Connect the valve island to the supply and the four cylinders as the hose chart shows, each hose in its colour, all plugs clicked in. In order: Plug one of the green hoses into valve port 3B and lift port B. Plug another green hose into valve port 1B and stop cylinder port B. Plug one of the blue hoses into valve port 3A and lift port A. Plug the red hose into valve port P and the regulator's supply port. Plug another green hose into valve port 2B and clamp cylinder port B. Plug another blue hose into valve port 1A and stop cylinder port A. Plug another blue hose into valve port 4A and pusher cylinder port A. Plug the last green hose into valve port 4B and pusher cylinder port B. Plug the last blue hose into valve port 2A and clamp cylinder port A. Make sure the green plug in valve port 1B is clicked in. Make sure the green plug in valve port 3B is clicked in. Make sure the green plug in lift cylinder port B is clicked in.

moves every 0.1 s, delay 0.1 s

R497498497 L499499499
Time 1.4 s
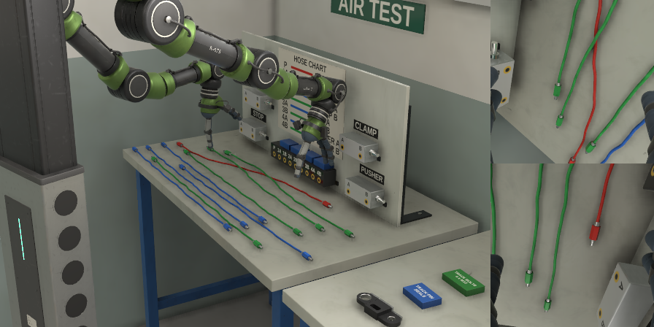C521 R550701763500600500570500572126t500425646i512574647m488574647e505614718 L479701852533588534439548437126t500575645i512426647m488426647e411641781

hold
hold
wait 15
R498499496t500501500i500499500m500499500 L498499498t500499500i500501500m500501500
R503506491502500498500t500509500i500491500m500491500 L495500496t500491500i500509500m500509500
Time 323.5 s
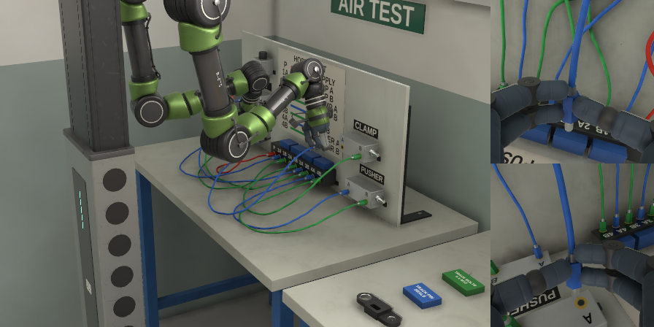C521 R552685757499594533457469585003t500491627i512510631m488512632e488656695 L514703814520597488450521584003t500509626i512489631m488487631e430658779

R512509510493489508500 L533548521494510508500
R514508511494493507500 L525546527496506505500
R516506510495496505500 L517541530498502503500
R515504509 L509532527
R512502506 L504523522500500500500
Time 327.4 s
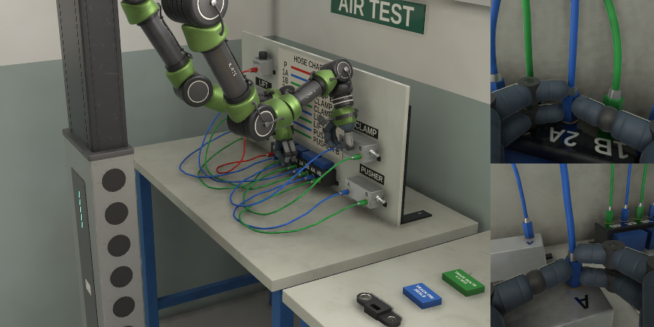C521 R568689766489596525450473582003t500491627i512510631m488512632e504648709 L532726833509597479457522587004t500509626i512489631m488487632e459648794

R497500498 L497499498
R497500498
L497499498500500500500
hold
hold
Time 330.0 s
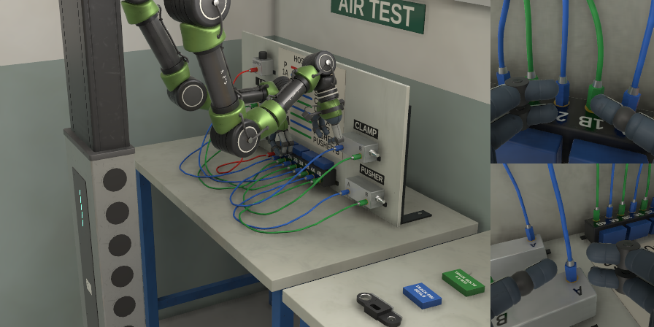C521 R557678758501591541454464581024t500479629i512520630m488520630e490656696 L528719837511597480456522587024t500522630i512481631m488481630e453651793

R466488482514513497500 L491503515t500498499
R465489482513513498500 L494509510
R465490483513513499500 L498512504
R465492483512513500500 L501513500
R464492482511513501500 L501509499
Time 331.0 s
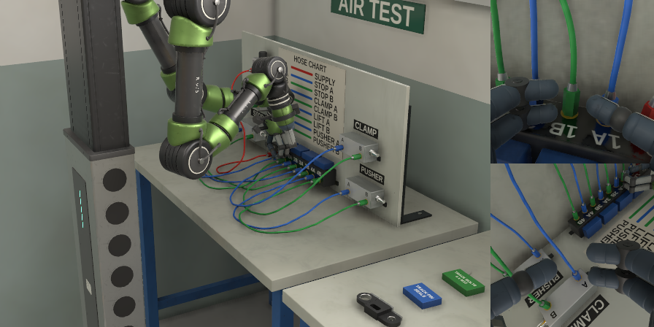C521 R530670744522575562480441579024t500479629i512520630m488520630e461658668 L526723841511597480456523587023t500520629i512481631m488481630e454650795

R493499497
hold
hold
hold
hold
L499503499501501499500
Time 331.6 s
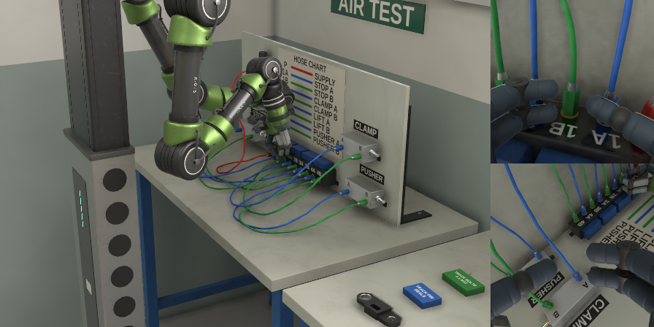C521 R528670744522575562481441578024t500479629i512520630m488520630e460657666 L526723841511597480456523587022t500520629i512481631m488481630e454650795

L500506498
L500508497501501499500
L500508498
hold
Lt500503502
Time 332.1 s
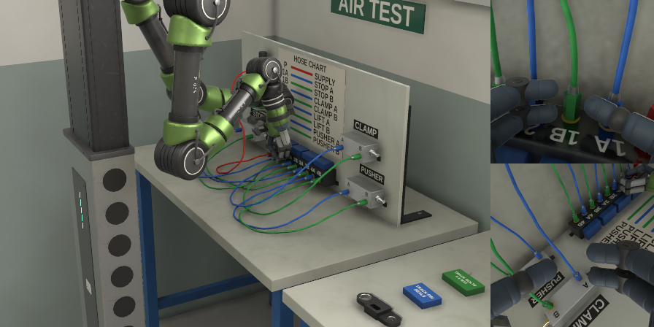C521 R528670743522575562481441578024t500479629i512520630m488520630e460657666 L527725840512598482457522588020t500518628i512481631m488481630e454651795

hold
Lt500504503
Lt500505503
Lt500505504
Lt500506504
Lt500506504
R500500501
Lt500507503
Lt500507503
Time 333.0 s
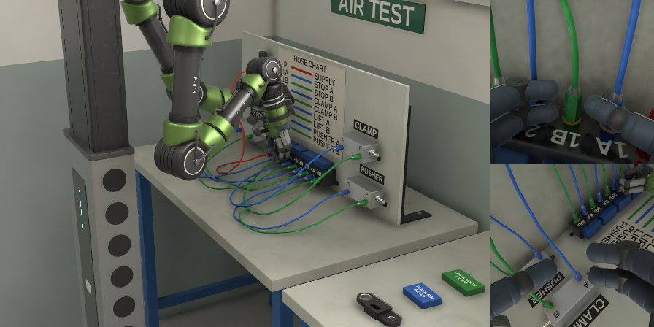C521 R529670743522575562481441578024t500479629i512520630m488520630e461657666 L527725840511598482457521588021t500519629i512481631m488481630e454651794

hold
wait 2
L498504501t500497501i500505500m500505500
Lt500496501
Li500505500m500505500
Lt500496501i500505500m500505500
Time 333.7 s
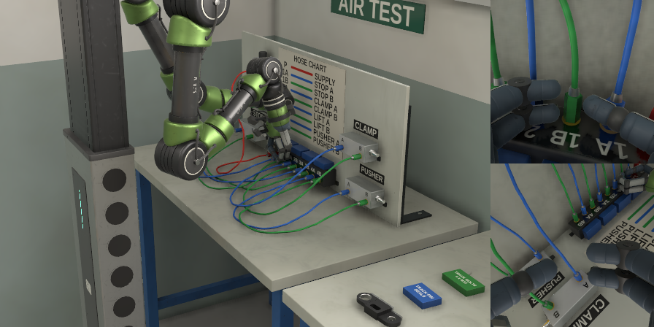C521 R529670744522575562481441578024t500479629i512520630m488520630e461658667 L527726840511598482457521588013t500515628i512484631m488484631e454651794

R498499500 Lt500496501i500505500m500505500
Li500505500m500505500
Li500505500m500501500
Lt500501500i500505500m500500499
Lt500499500i500501500m500501499
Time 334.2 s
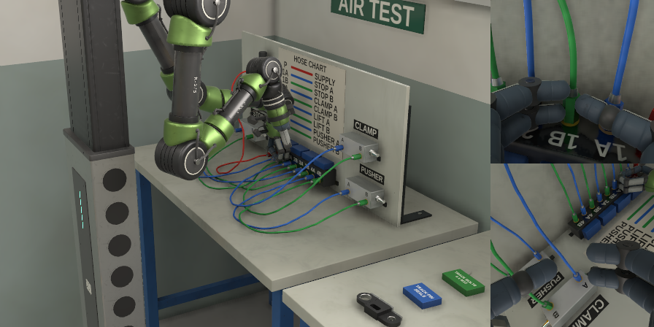C521 R528670744522575562481441578024t500479629i512520630m488520630e461657666 L527726840512598481457522588005t500511629i512490632m488488631e454651795

Lt500493496i500505496m500507497
Lt500487491i500510493m500512494
Lt500483487i500515490m500516491
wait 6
L501499500499500501500
L504497502499499502500
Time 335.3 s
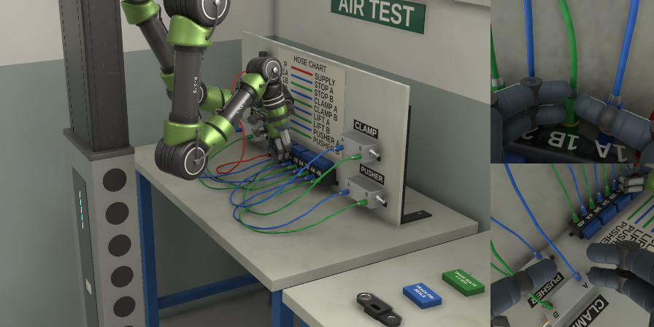C521 R528670744522575562481441578024t500479629i512520630m488520630e461657666 L527726840512598481457522588004t500510628i512490631m488488630e454650795

L506496503
L509496505
L510497505
L509497505500500499500
hold
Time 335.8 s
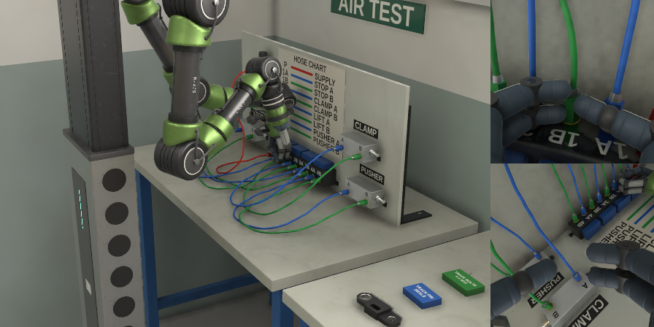C521 R528670744522575562481441578024t500479629i512520630m488520630e461658666 L527726840509598480456522587004t500510628i512490631m488488630e457649796

L506497504
L503497502
L499498500
L497498499
L495499498
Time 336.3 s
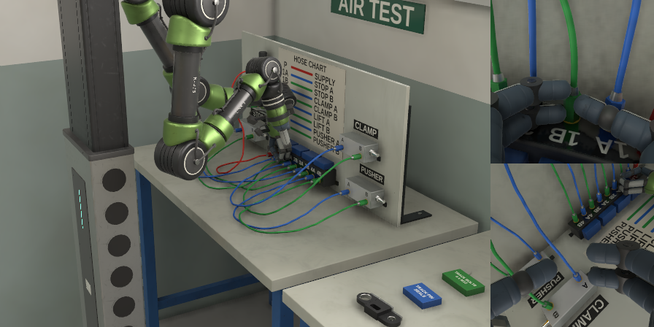C521 R528670744522575562481441578024t500479629i512520630m488520630e461658667 L528726840510597480456522587004t500510628i512490631m488488630e455650796

hold
hold
hold
hold
hold
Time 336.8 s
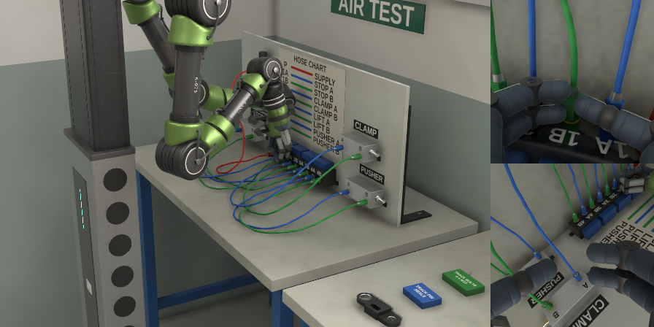C521 R529670744522575562481441578024t500479629i512520630m488520630e461657666 L527726840510597480456522587004t500510628i512490631m488488631e455650795

R498499498
hold
R497499498
hold
hold
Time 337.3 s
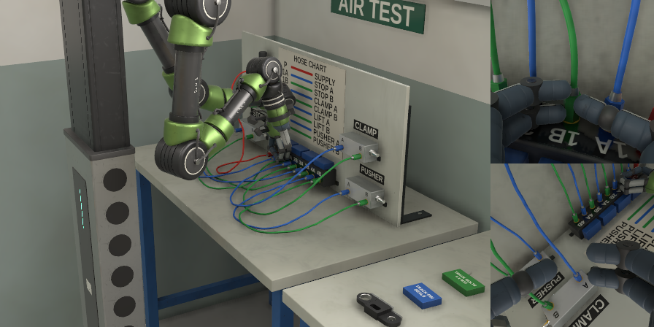C521 R528670744522575562481441578024t500479629i512520630m488520630e460657666 L527726840510597480456522587003t500510628i512490631m488488631e454650795

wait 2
L497499499t500491494i500507496m500508496
L499499499t500501500i500501500m500501500
Lt500502500i500499500m500499500
L499498500t500503500i500497500m500497500
L498494501t500504500i500495500m500495500
L498488501t500507500i500492500m500493500
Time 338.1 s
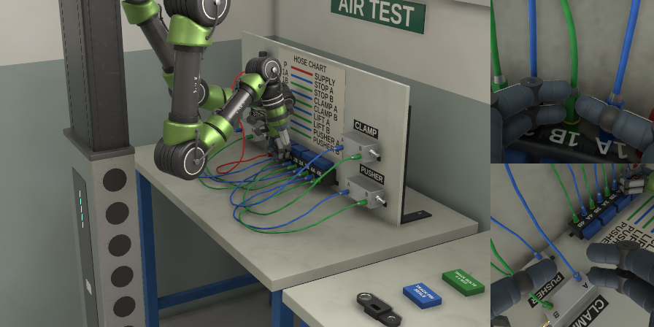C521 R528670744522575562481441578024t500479629i512520630m488520630e460657666 L527725840510597480456522587007t500512628i512489631m488487631e455650795

L500479495t500506501m500496500
L503473487
L511475471
L519482457
L526492446
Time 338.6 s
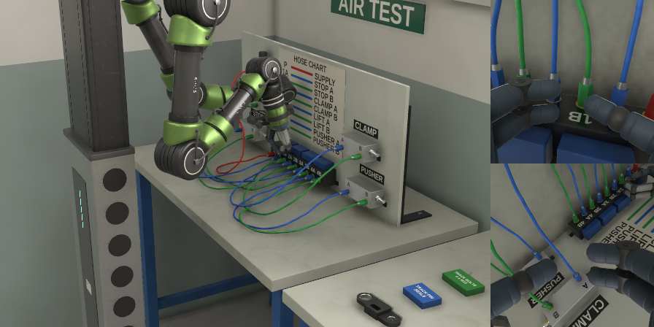C521 R528670744522575562481441578024t500479629i512520630m488520630e460657666 L529717835510598480456522587019t500518629i512482631m488482631e454651792

L529499444t500501500
L528506448500500499500
L525512456
L519516468
L512518480
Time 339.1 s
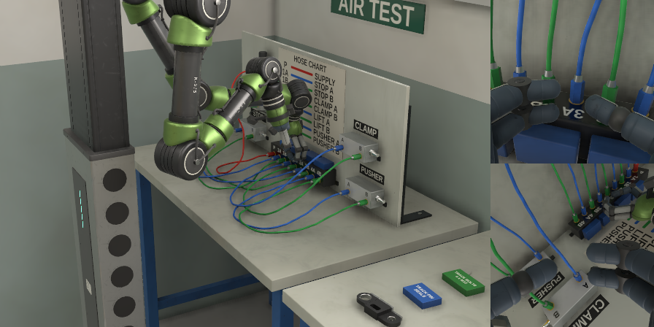C521 R528670743522575562481441578024t500479629i512520630m488520630e460657666 L541718813511598481456522587020t500519629i512482631m488482631e461649786

L506514489
L502510495
hold
hold
hold
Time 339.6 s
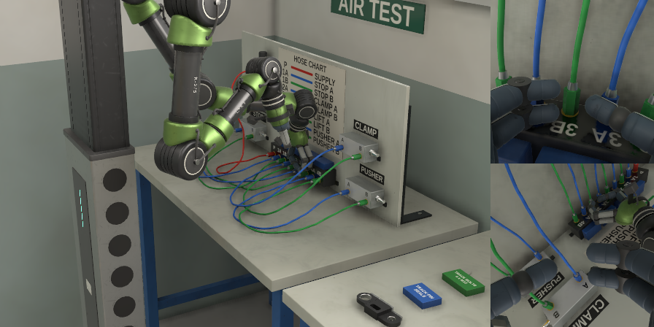C521 R528670744522575562481441578024t500479629i512520630m488520630e460657666 L544723809511597481456522587020t500519629i512482631m488482631e463648786

hold
hold
hold
R500500500
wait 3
L499503499
R499499500 L499506498500501499500
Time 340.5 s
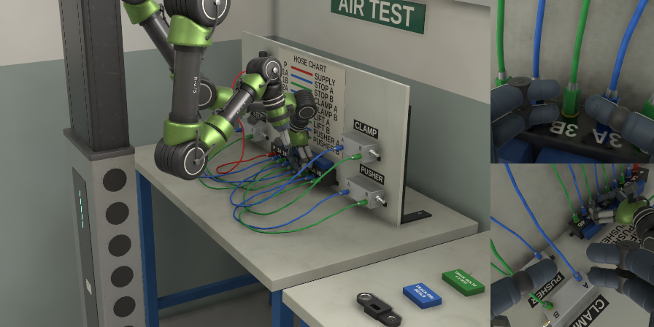C521 R528670744522575562481441578024t500479629i512520630m488520630e460657666 L544724809511597481456522587020t500519629i512482631m488482631e463648786

L499508498
L499507498501501499500
L499506499t500501501
Lt500502502
hold
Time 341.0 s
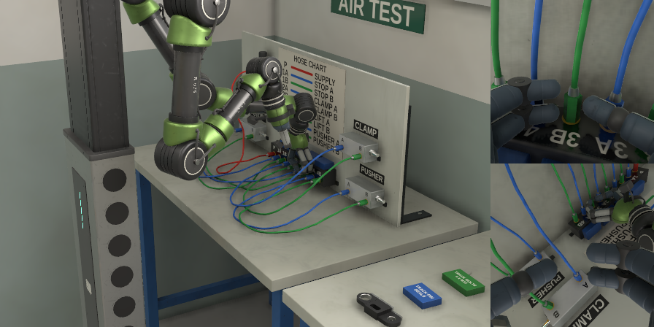C521 R528670743522575562481441578024t500479629i512520630m488520630e461657666 L544726809512598482457521588018t500517628i512482631m488482631e463648785

Lt500503503
Lt500504503
Lt500499503i500505500m500504500
Lt500497502m500505500
Lt500496501i500506500m500505500
Lt500496501i500506500m500505500
Lt500496501i500506500m500505500
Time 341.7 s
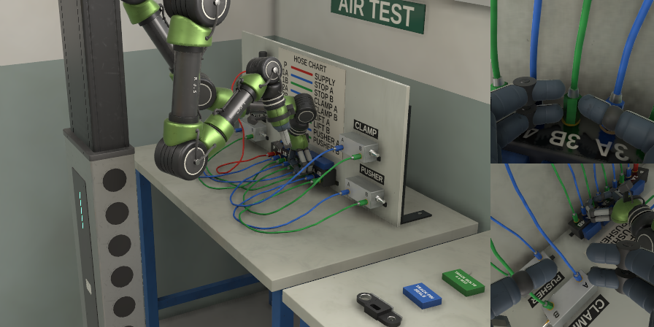C521 R528670744522575562481441578024t500479629i512520630m488520630e461657666 L544726809511598482457521588007t500512629i512488631m488487631e463648785

Lt500496501i500506500m500501500
Lt500501500i500506499
Lt500497497i500504497m500504497
Lm500504498
Lt500496498
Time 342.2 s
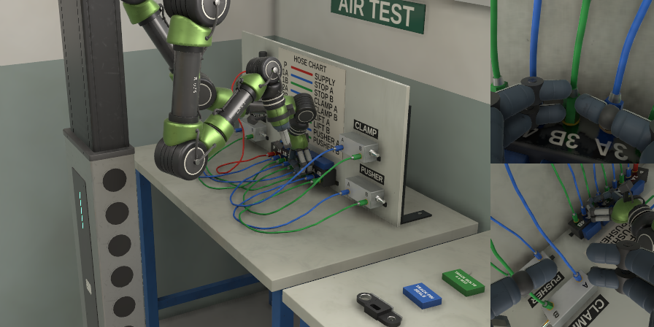C521 R528670744522575562481441578024t500479629i512520630m488520630e461657666 L544726809512598482457522588004t500511629i512491632m488488631e463648785

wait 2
Lt500495498i500505497m500505498
hold
Lt500494497
hold
Lt500493496i500506496m500506497
hold
L499501500t500492495i500507495m500507496
L501499501499500501500
L504497502499499501500
L507496503499499501500t500491495i500509495m500508496
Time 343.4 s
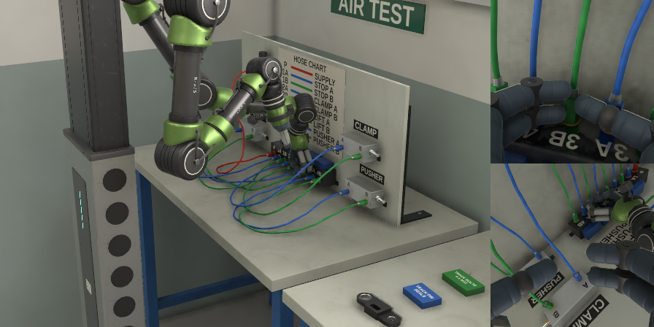C521 R528670744522575562481441578024t500479629i512520630m488520630e461657666 L544726809511598481457522588004t500511629i512491631m488488630e464647786

L509497505
L509497505t500489493m500508496
L508497505
L507498504t500488492i500510494m500509496
L506498504
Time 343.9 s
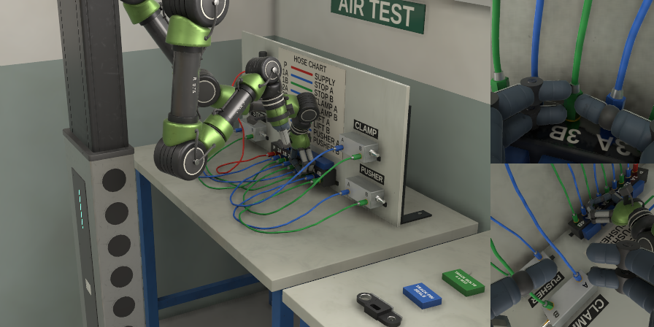C521 R528670743522575562481441578024t500479629i512520630m488520630e461657666 L545726809510598480456522587004t500511629i512491631m488489630e466646786

L502498502t500487491i500511494m500510495
L498498499
L496499498
L495500497t500486490i500512493m500511494
hold
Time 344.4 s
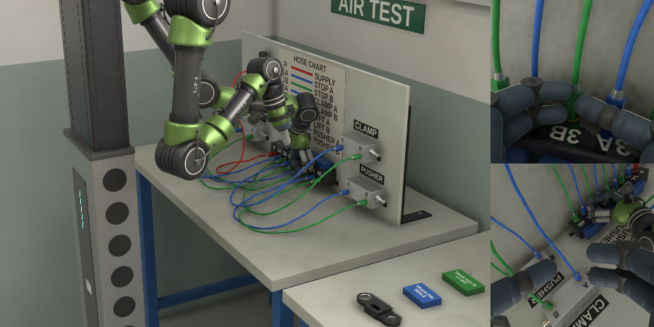C521 R529670744522575562481441578024t500479629i512520630m488520630e461657666 L545726809511598481456522587004t500511629i512491631m488489630e464647786

L495500498t500485489i500512492m500512494
hold
Lt500484488i500513492m500512493
hold
Lt500483487i500510495m500514492
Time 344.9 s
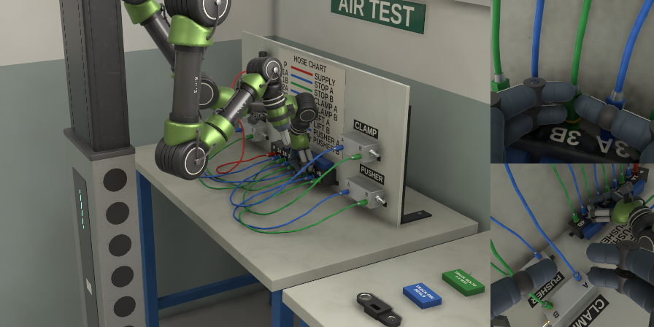C521 R528670744522575562481441578024t500479629i512520630m488520630e460657666 L544726809511598481456522587000t500509628i512500625m488488631e464647786

L497500498i500505498m500517491
hold
L498500498t500492495i500502499m500509496
L499500499t500501500i500499500m500501500
L500500500t500502500i500498500m500499500
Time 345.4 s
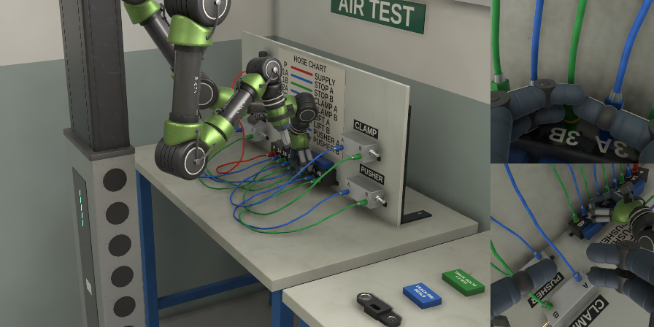C521 R528670744522575562481441578024t500479629i512520630m488520630e460657666 L544726809511598481456522587000t500509628i512500626m488487631e464647786

Lt500503500i500497500m500497500
L500499500t500504500i500496500m500495500
Lt500508501i500487502m500492500
L499498500t500508501i500485503m500495499
L498496501i500487504
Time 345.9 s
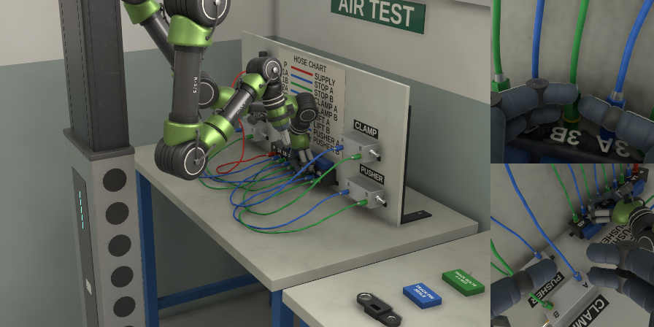C521 R528670744522575562481441578024t500479629i512520630m488520630e460657666 L545725809511598481456522587013t500516628i512490627m488481631e464647786

L496495501t500505501i500492503
L496494501i500495502
L497495501
Lm500501500
Lt500499500
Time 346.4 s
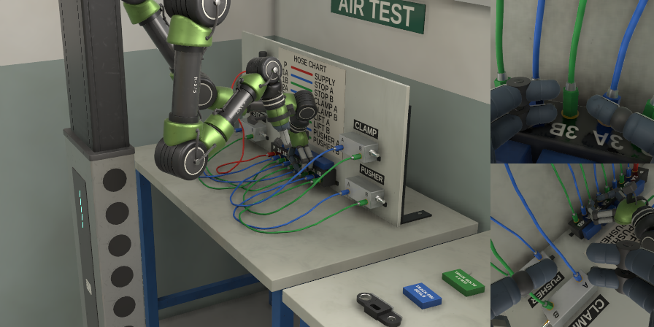C521 R528670744522575562481441578024t500479629i512520630m488520630e460657666 L544724809511598481456522587023t500521629i512481630m488480630e463648786

Lt500499500
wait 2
L499502499500499500500t500499500i500501500
L499504498t500495498i500504499m500504499
L499506497t500498499i500501500m500501500
L499506498500499500500t500494497i500505498m500505498
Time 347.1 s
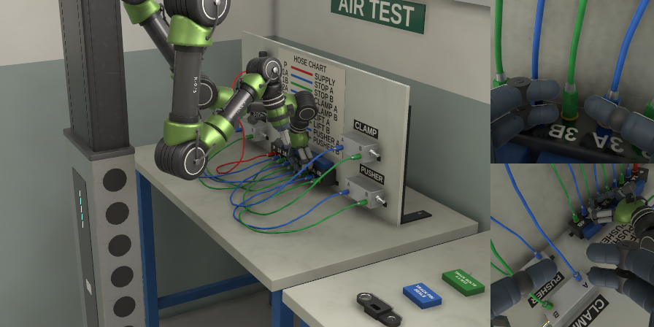C521 R528670744522575562481441578024t500479629i512520630m488520630e460657666 L544725809511598481456522587017t500517628i512483630m488483630e463647786

L499505498t500499500i500501500m500501500
L499504499t500496499i500504499m500503499
Lt500503503i500499501m500499501
Lt500504503i500499501m500499501
Lt500506504
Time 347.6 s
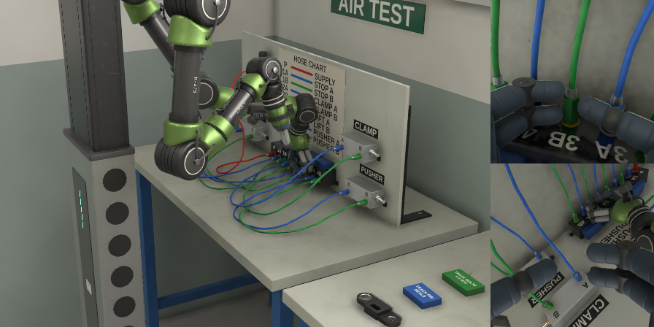C521 R528670744522575562481441578024t500479629i512520630m488520630e460657666 L544726808511598481455522587012t500514627i512485630m488485630e464647786

Lt500506504
hold
Lt500499502i500504500m500504500
L498502501t500496501
Lt500495500i500505500m500505500
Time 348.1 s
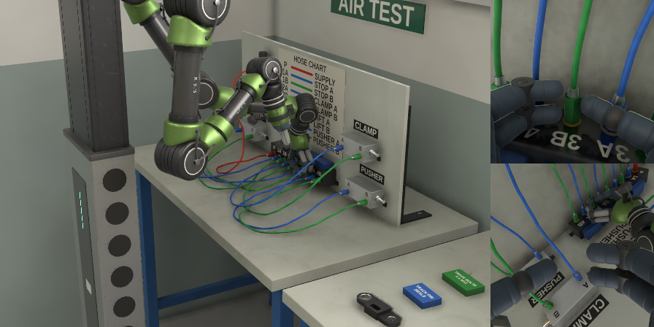C521 R528670743522575562481441578024t500479629i512520630m488520630e461657666 L544726808510598481455521587010t500514629i512486630m488486630e464647786

Lt500495500i500505500m500505500
Lt500499500i500505500m500499500
Lt500501500i500505500m500499500
Lt500499499i500501499m500502499
Lt500496498i500501498m500504498
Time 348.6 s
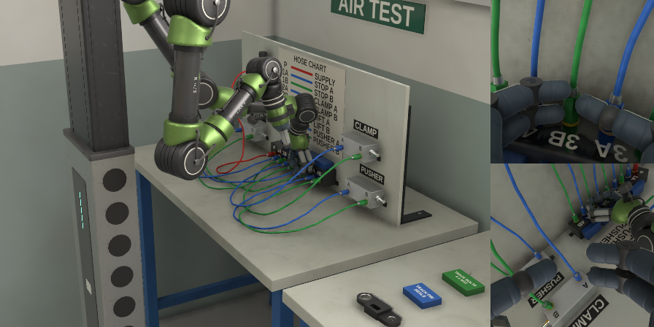C521 R528670744522575562481441578024t500479629i512520630m488520630e461657666 L544726808511598481455522587005t500511629i512490631m488487631e464647786

Li500501498
Lt500497499m500503499
Li500502499
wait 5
Lt500499500
hold
hold
hold
L500501500
L501500501
L503500502
L504500503
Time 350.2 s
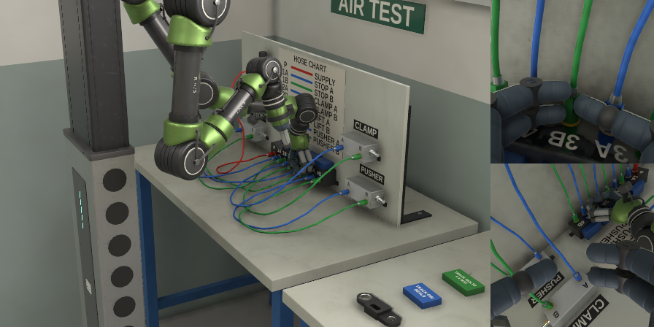C521 R528670744522575562481441578024t500479629i512520630m488520630e461657666 L544726809510598481455522587004t500510628i512491630m488488630e465647786

L505500503
L504500503
hold
hold
hold
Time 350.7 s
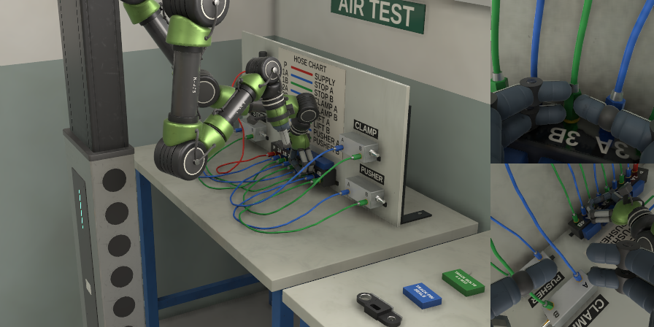C521 R528670743522575562481441578024t500479629i512520630m488520630e461657666 L545726809510598481455522587004t500510628i512491630m488488630e466646786

hold
hold
R501501501
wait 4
L504498502
hold
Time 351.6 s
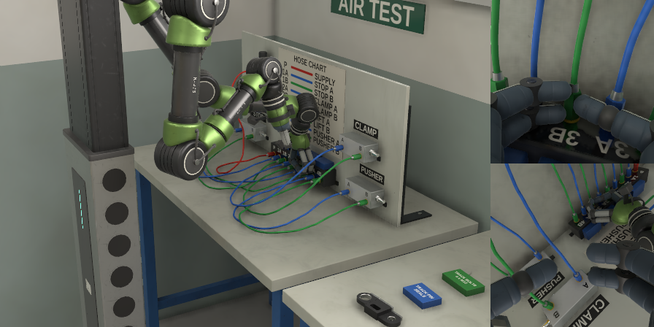C521 R528670744522575562481441578024t500479629i512520630m488520630e461657667 L545726809510598481455522587004t500510628i512491630m488488630e466646786

L504497502
R500499501
hold
hold
Lt500499500m500503498
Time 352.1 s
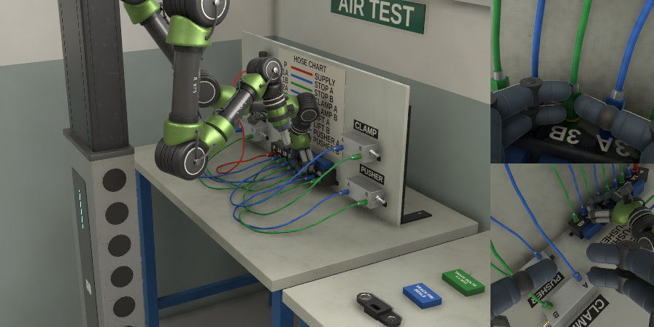C521 R529670744522575562481441578024t500479629i512520630m488520630e461658667 L545726809510598481455522587004t500510629i512491630m488488630e466646786

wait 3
R499500500
R499500499
hold
hold
R499500500
hold
hold
L504498503
L505498504
L506498504
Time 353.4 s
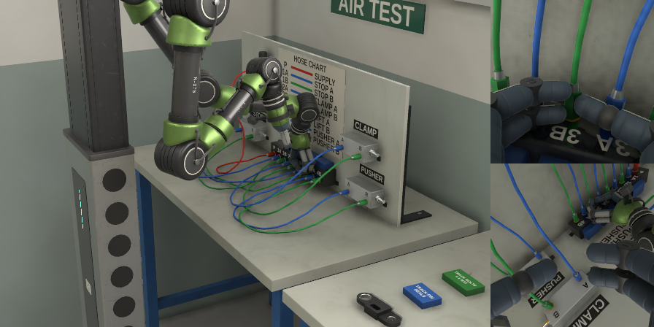C521 R528670744522575562481441578024t500479629i512520630m488520630e461657666 L545726809510598481455522587004t500510629i512491630m488488630e466646786

L507497504
hold
L506498504
L503499502t500497499m500502500
L500499501
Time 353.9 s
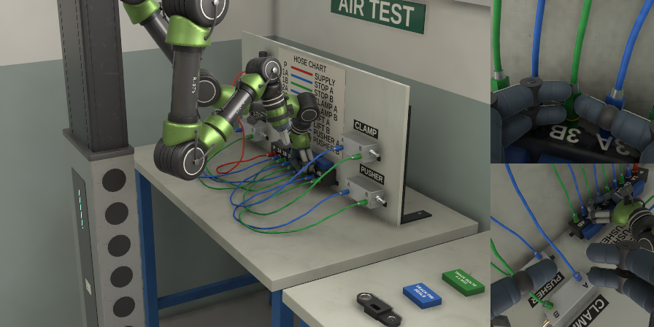C521 R528670743522575562481441578024t500479629i512520630m488520630e461657666 L545725809510598481455522587003t500510629i512491630m488488630e466646786

L498500500
L497500499
L497500498
hold
hold
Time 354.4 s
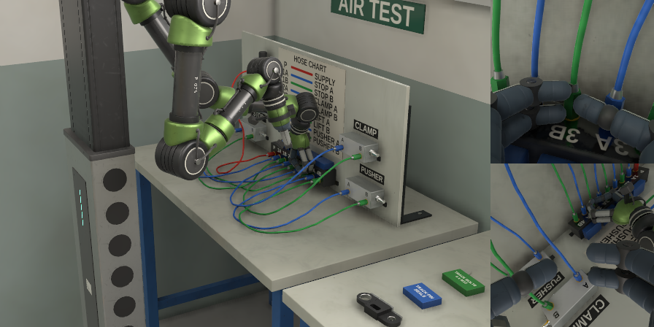C521 R529670744522575562481441578024t500479629i512520630m488520630e461657666 L545725809511598481455522587003t500510629i512491630m488488631e465647786

Lm500503499
hold
R498499499
hold
R498499499 Lt500496498i500502500m500504498
Li500502499m500505497
Lt500495497
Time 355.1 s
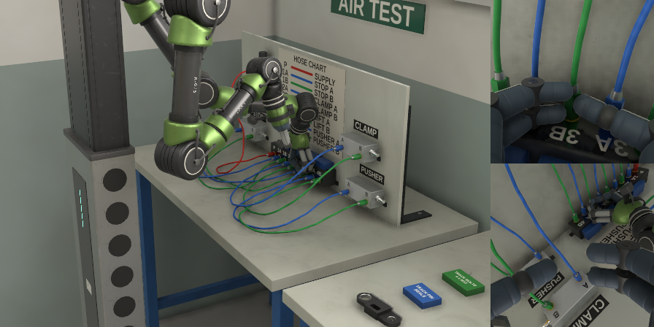C521 R528670744522575562481441578024t500479629i512520630m488520630e460657666 L545725809511598481455522587002t500510629i512493629m488488631e464647786

Li500503499m500506497
Lt500494496
L497500499i500502499m500507497
L496500498
Lt500492495i500502499m500508496
L496500498
hold
Lt500491495i500502499m500510495
hold
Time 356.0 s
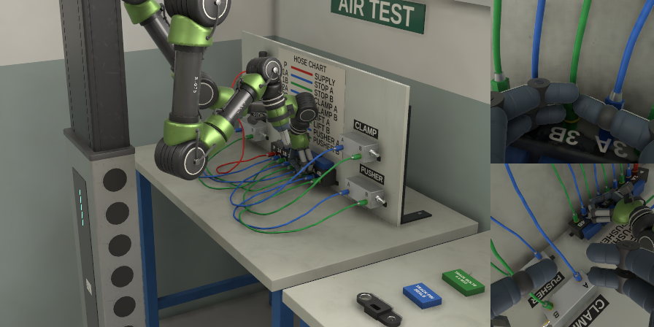C521 R528670744522575562481441578024t500479629i512520630m488520630e460657666 L544725809511598481455522587000t500509629i512498627m488488631e464647786

Lt500490494i500502499
Lt500495497i500501500m500506497
L499500499500500500500t500501500i500499501m500501500
L500500500t500502500i500497501m500499500
Lt500503500i500496500m500497500
Lt500505500i500495500m500495500
Lt500508500i500489501m500492500
L499496501t500509500i500487502m500494500
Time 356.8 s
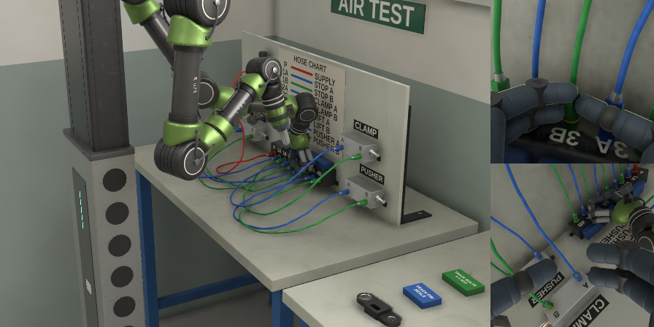C521 R528670743522575562481441578024t500479629i512520630m488520630e460657666 L545726809511598481455522587009t500514629i512492628m488484631e464647786

L497492501i500489503
L493485501t500506501i500493502m500499500
L489476501
L482465500501499498500t500501501
L474457498502499496500
